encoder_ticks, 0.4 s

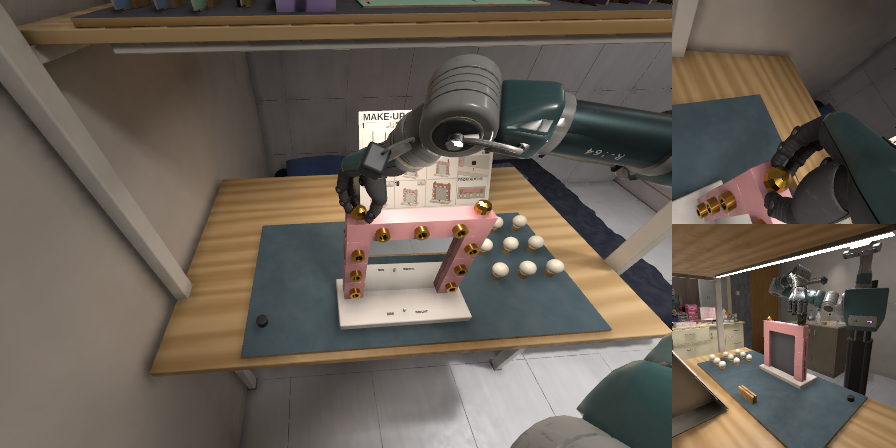R joints 134 70 -114 130 -90 64 -143, 441 -167 289, 0 0 -100, 91 42 0, 22, tips 15 30 124, 24 67 125, 6 65 126, -10 40 66, -22 39 60. Torso joints 648. Base. Head -17 45. Camera 131 -28 593, 68 -21 -71, -29 -96 0
3568,2844,746,3524,1025,2773,421,22,15,30,124,24,67,125,6,65,126,-10,40,66,-22,39,60,648,0,0,2048,1853,2557

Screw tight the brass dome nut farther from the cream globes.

3604,2697,723,3568,912,2988,1011,3,17,52,117,22,52,121,5,53,120,-9,40,61,-20,40,55,648,0,0,2048,1853,2557
